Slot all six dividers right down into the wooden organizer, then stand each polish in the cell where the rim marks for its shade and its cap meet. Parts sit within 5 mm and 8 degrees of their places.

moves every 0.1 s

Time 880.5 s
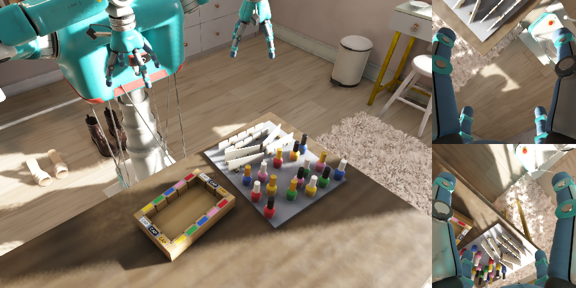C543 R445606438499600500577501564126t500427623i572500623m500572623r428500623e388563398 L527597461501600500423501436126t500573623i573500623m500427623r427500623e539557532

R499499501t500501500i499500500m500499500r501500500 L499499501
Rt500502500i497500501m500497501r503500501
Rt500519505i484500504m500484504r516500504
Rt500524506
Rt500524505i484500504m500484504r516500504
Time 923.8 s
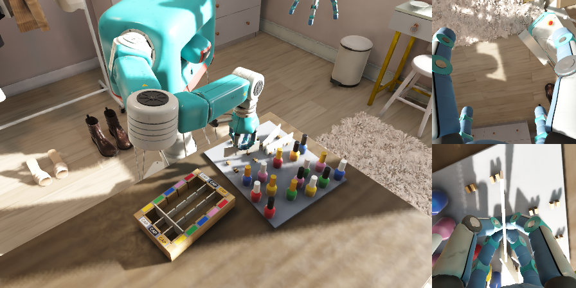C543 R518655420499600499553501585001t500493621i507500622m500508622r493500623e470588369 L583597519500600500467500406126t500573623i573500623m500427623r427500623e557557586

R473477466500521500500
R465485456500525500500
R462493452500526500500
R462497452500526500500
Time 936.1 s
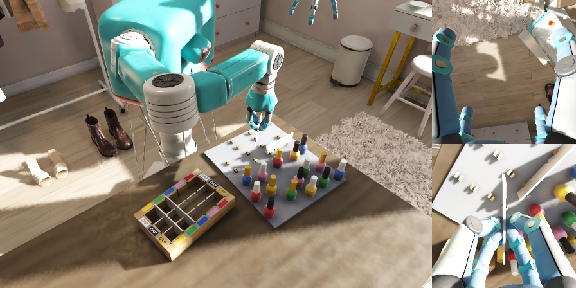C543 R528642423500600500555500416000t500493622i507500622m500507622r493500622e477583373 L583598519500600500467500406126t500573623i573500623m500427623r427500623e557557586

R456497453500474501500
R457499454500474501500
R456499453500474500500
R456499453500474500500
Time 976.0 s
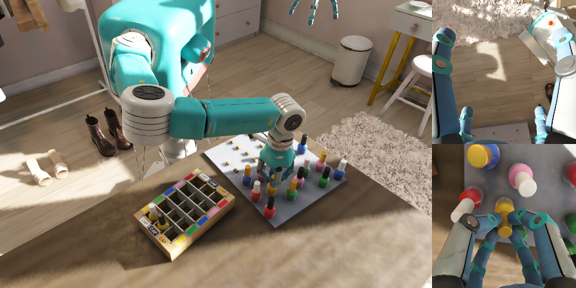C543 R537655387499600499600501500013t500488624i514500624m500515624r486500623e470586369 L583598519500600500467500406126t500573623i573500623m500427623r427500623e557557586

Rt500501500i494500500m500499500r505500500
Rt500503498i498500499m500496498r502500499
Rt500509495i489500494m500487494r510500495
Rt500515491i482500488m500479488r518500489
Rt500518489i476500484m500474484r523500485
R499493500i478500485m500475484
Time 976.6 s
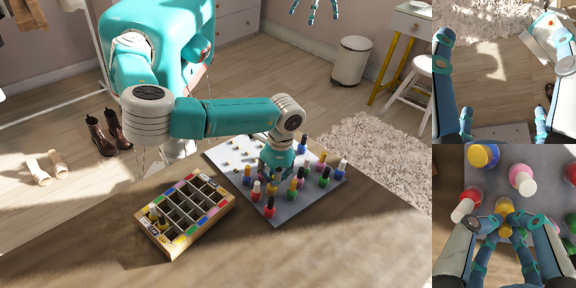C543 R537655387499600499600501500010t500490623i512500623m500513624r488500623e470586369 L583598519500600500467500406126t500573623i573500623m500427623r427500623e557557586

R499484500i478500486e499490501
R498470500t500516490r521500486
R495458499
R486450493
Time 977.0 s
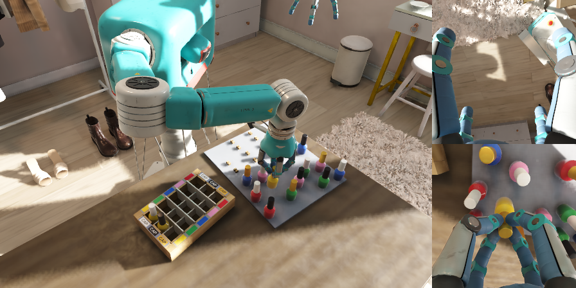C543 R536644387499600499600501500010t500490623i512500623m500513624r488500623e468581370 L583598519500600500467500406126t500573623i573500623m500427623r427500623e557556586

R474450486
R459466477
R448485471
R442496468
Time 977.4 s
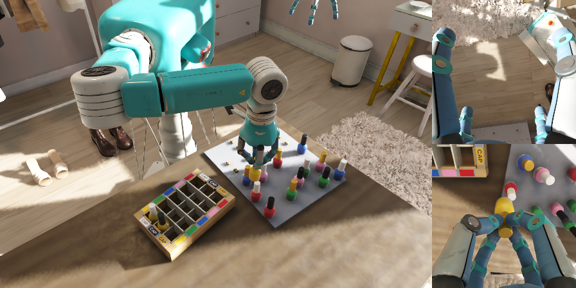C543 R520630378499600499600501500010t500490623i512500623m500513624r489500623e450575367 L583598519500600500467500406126t500573623i573500623m500427623r427500623e557557586

R442498467
R442499467
R442500467
R443502468
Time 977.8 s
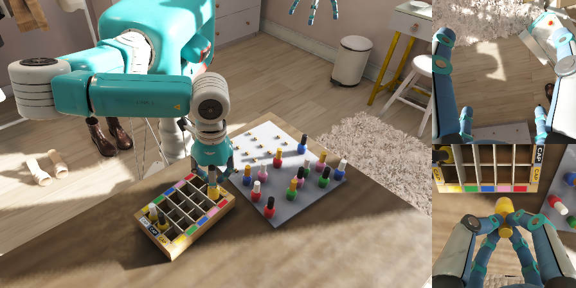C543 R495630364499600499600501500010t500490623i512500623m500513624r489500623e424571371 L583597519500600500467500406126t500573623i573500623m500427623r427500623e557557586

R445506469e455495518
R454518474e467498515
R466528480e480499510
R481527489
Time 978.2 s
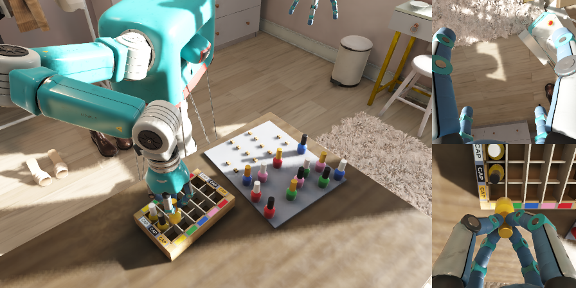C543 R475637354499600500600501500010t500490623i512500623m500513624r489500623e409570378 L583597519500600500467501406126t500573623i573500623m500427623r427500623e557557586

R494519496
R499510500
hold
hold
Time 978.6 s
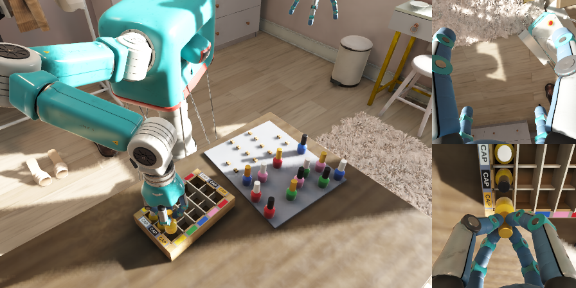C543 R473643353499600500600501500010t500490623i512500623m500513624r489500623e409570378 L583597519500600500467500406126t500573623i573500623m500427623r427500623e557557586

hold
R499500500500500498500
R498503500500500496500
R497506500
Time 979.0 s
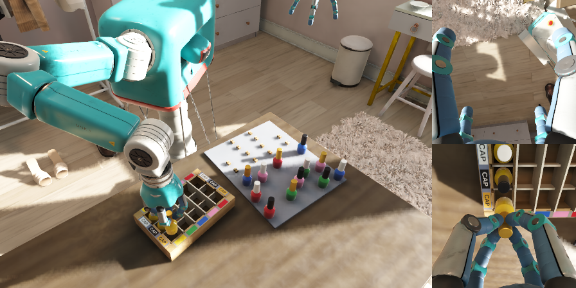C543 R473644353502600500600498500010t500490623i512500623m500513624r489500623e408570378 L583597519500600500467500406126t500573623i573500623m500427623r427500623e557557586

R498508500
R500511500
R500513500
R499514501
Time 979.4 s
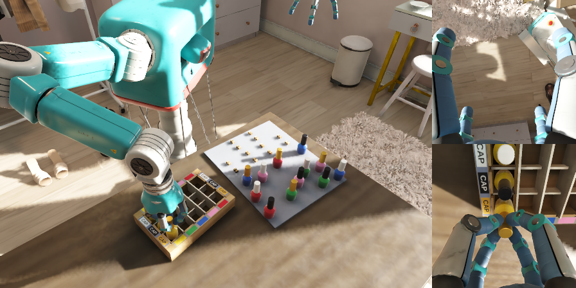C543 R473650353502600500600498500010t500490623i512500623m500513624r489500623e409570378 L583597519500600500467500406126t500573623i573500623m500427623r427500623e557557586

R499514501
R500511500
R500507500
R499503500
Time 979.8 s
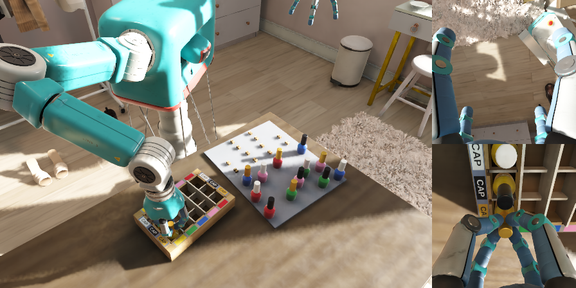C543 R473654353502600500600498500010t500490623i512500623m500513624r489500623e411570377 L583597519500600500467500406126t500573623i573500623m500427623r427500623e557557586

hold
Rt500515491i479501486r521501486
hold
Rt500512494i483501491m500480489r516501491
Rt500504498i494500497m500493497r506500497
Rt500499500i501500500m500501500r499500500
Rt500498500i502500500m500502500r498500500
Rt500497500i503500500m500503500r497500500
Rt500496500i504500500m500504500r496500500
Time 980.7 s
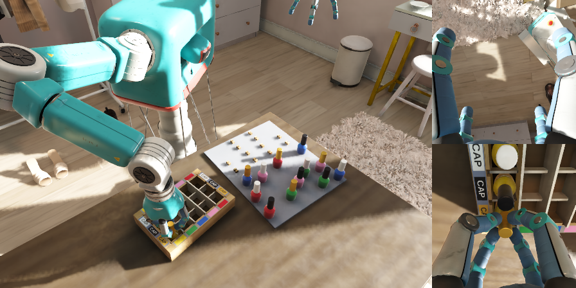C543 R473654353502600500600498500016t500487624i515500623m500516624r486500623e411570377 L583597519500600500467500406126t500573623i573500623m500427623r427500623e557557586

Rt500491500i508500500m500507499r492500500
Rt500493500i505500500m500505499r494500500
Rm500503499
Ri501500500
R500498500
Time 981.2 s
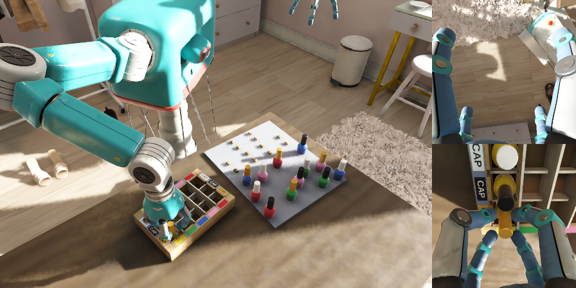C543 R473655353502600500600498500028t500479624i520500623m500521623r479500623e411570377 L583597519500600500467500406126t500573623i573500623m500427623r427500623e557557586

R500492500
R501484501
R509475506
R520471513
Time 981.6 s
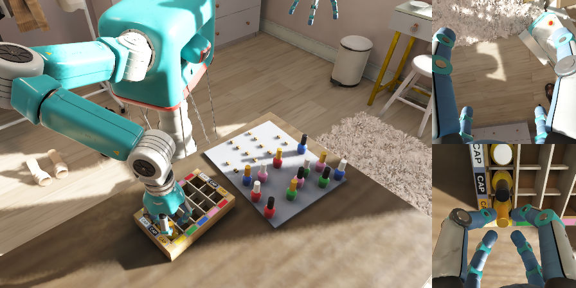C543 R474649354502600499600498500028t500479624i520500623m500521623r479500623e410570377 L583597519500600500467501406126t500573623i573500623m500427623r427500623e557557586

R536477522
R548486529
R555493533500500501500
R556497534
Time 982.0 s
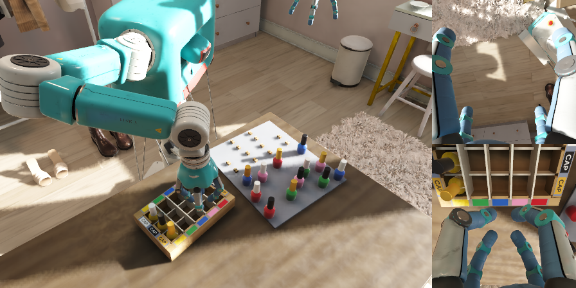C543 R494642364501600499600499500028t500479624i520500623m500521623r479500623e423573371 L583597519500600500467501406126t500573623i573500623m500427623r427500623e557557586

R556499534e557508488
R556498534500500500500e559507493
R556498534e561508498
R555500533e560509503
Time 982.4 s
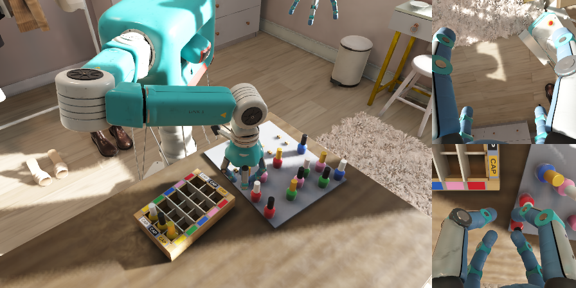C543 R519642378500600499600500500028t500479624i520500623m500521623r479500623e449577367 L583597519500600500467500406126t500573623i573500623m500427623r427500623e557557586

R555499533500500500500e561509509
R556498534e561508515
R556499535e561508521
R554500533500500500500e558508526
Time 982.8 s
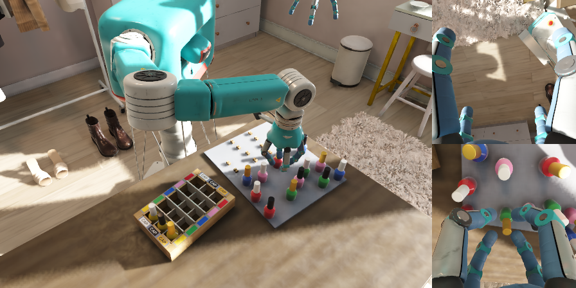C543 R544642392500600499600500500028t500479624i520500623m500521623r479500623e476580373 L583598519500600500467501406126t500573623i573500623m500427623r427500623e557557586

R550503531e552508529
R542508527500500500500
R526512517
R511512507
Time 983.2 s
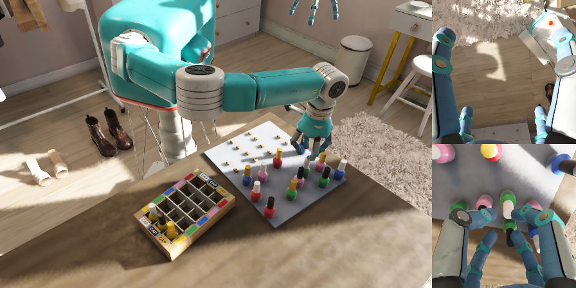C543 R563646402499600500600501500028t500479624i520500623m500521623r479500623e494584383 L583598519500600500467500406126t500573623i573500623m500427623r427500623e557557586

R503508502
hold
R499499500
hold
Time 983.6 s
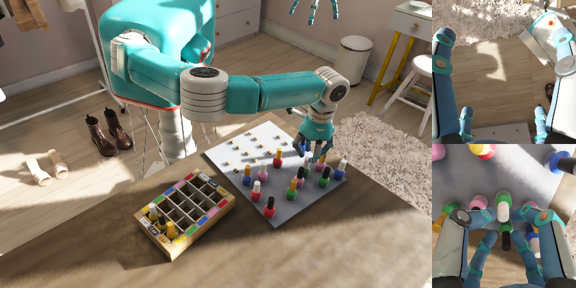C543 R564649403499600499600501500028t500479624i520500623m500521623r479500623e495585384 L583598519500600500467500406126t500573623i573500623m500427623r427500623e557557586

hold
hold
R499506500
R499513500
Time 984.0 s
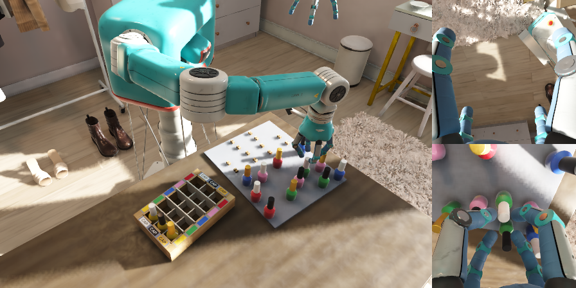C543 R563650403499600499600501500028t500479624i520500623m500521623r479500623e495586384 L583597519500600500467500406126t500573623i573500623m500427623r427500623e557557586

R499515501
R499512501
R499506500
R499501500
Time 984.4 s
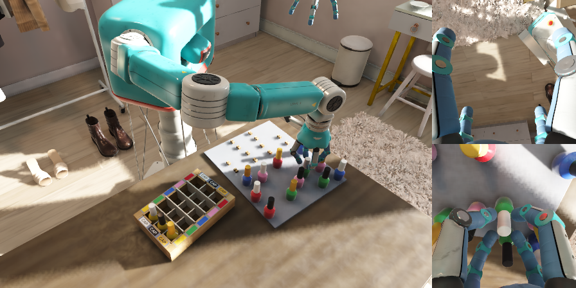C543 R563655403499600500600501500028t500479624i520500623m500521623r479500623e496589384 L583598519500600500467500406126t500573623i573500623m500427623r427500623e557557586

hold
hold
Rt500505500i496500500m500496500r504500500
Rt500506500i495500500
Rt500506500i495500500m500496500r505500500
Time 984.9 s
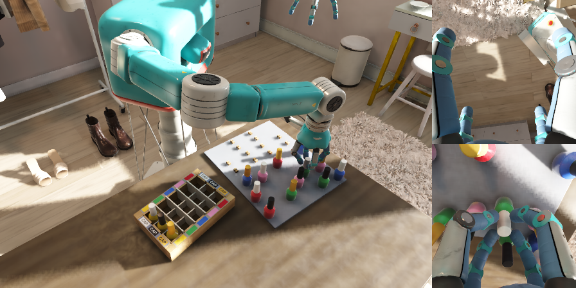C543 R563655403499600500600501500021t500484624i517500623m500519623r482500623e496589384 L583598519500600500467500406126t500573623i573500623m500427623r427500623e557557586

Rt500506500i495500500m500495500r505500500
Rt500506500i495500500m500495500r505500500
Rt500506500i495500500m500495500r505500500
Rt500503500i494500500m500495500r505500500
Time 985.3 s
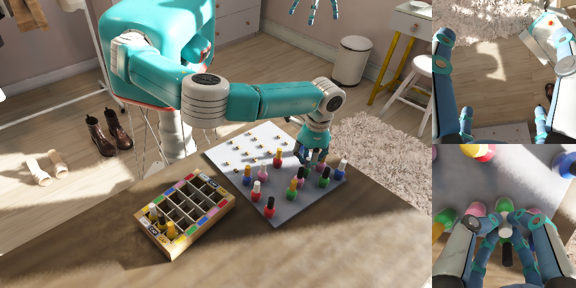C543 R563655403499600500600501500013t500489625i513500624m500515624r487500624e496589384 L583597519500600500467500406126t500573623i573500623m500427623r427500623e557557586

Rt500500499i499500500m500500499r503500500
Rt500508495i490500494m500490495r509500495
Rt500514492i482500489m500482490r517500490
R499498500t500518489i476500484m500476485r522500485
R499492500t500517490
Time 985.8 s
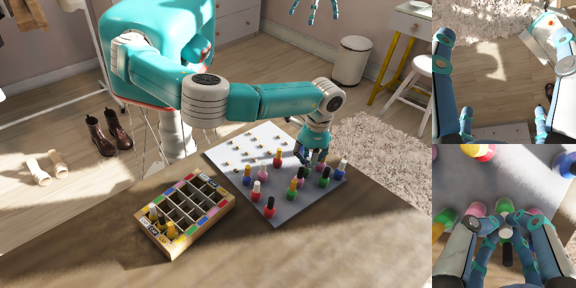C543 R563655403499600499600501500010t500490623i512500623m500514623r488500623e496589384 L583598519500600500467500406126t500573623i573500623m500427623r427500623e557557586

R499484500m500477486
R498471500
R495459499e495478499
R485449496
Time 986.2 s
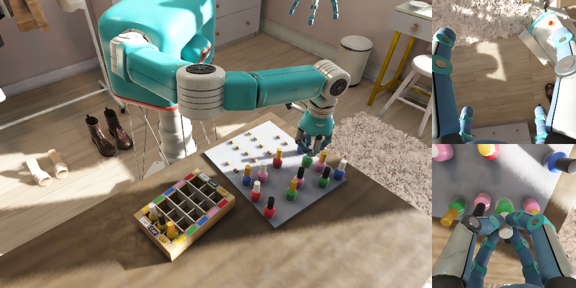C543 R562641402499600499600501500010t500491623i512500623m500514623r489500622e494583383 L583597519500600500467500406126t500573623i573500623m500427623r427500623e557557586

R472449491
R456466485
R443485480
R437496478
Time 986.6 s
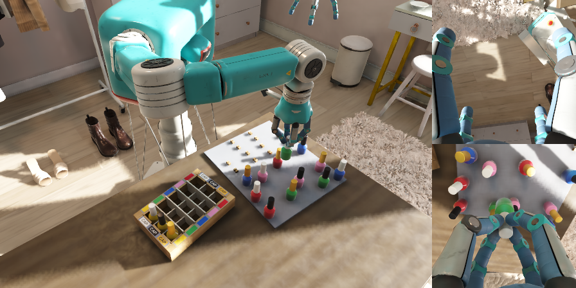C543 R542630396500600499600500500010t500491623i512500623m500514623r489500622e477575374 L583598519500600500467500406126t500573623i573500623m500427623r427500623e557557586

R437499478
R437499478e436493485
R436499478e433493491
R437498478e433495497
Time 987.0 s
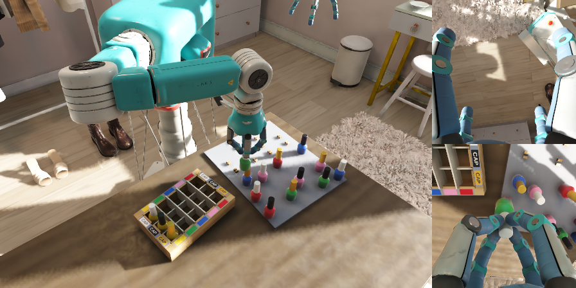C543 R514630387500600499600500500010t500491623i512500623m500514623r489500622e449573368 L583598519500600500467500406126t500573623i573500623m500427623r427500623e557557586

R437498478e432495504
R438498479
R437499479
R437501478
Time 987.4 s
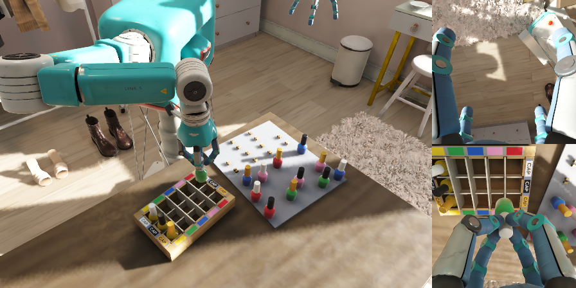C543 R487630378500600499600500500010t500491623i512500623m500514623r489500622e419571373 L583597519500600500467501406126t500573623i573500623m500427623r427500623e557557586

R440506479
R451518482
R464529487
R480528493
